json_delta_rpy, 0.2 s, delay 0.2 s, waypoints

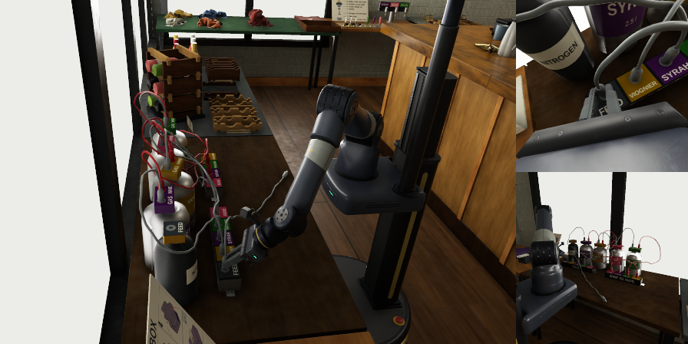R 572 375 77, 69 -18 -70, -25 -97 0, 16. Base. Camera 698 1295 891, -18 -85 -49, -98 17 6

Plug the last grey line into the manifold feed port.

{"arm": {"position": {"x": -0.8, "y": -0.1, "z": -2.4}, "rotation": {"roll": 0.0, "pitch": 0.3, "yaw": -0.1}, "grip": 0.00}, "base": {"forward": 0.4, "left": -0.2, "turn_left": 0.0}}
